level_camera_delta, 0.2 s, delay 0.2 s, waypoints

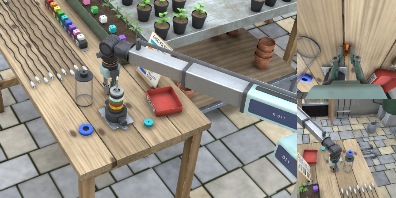R -67 1397 1619, 0 100 0, 83 0 56, 19. Base. Camera 1421, 5 67 75, 100 -7 0

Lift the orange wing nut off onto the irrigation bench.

R500504500500500500481 B501500500
